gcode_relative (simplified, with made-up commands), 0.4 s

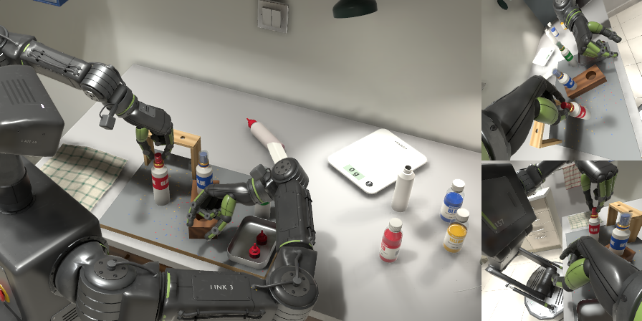R 342 -118 120, -78 0 -63, -4 100 5, 23, tips 16 20 124, 15 74 126, 6 43 74, -10 40 66, -21 39 59. L 401 85 168, 0 0 -100, -74 67 0, 5, tips 15 -33 125, 15 -62 125, 6 -43 74, -10 -40 66, -21 -39 60. Base. Camera -291 -846 1187, 53 51 -67, 69 -72 0

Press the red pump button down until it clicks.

T1 G91 G1 X0.0 Y0.0 Z0.0 A0.0 B0.0 C0.0 S23.2
T2 G91 G1 X0.1 Y-0.5 Z5.3 A0.0 B0.0 C0.0 S0.1
T2 M100 (thumb) 1.6 -14.1 -5.6
T2 M100 (index) 2.9 12.3 -5.6
T2 M100 (middle) 0.1 0.0 -3.8
T2 M100 (ring) 0.0 0.0 -3.1
T2 M100 (little) 0.7 0.0 -3.8
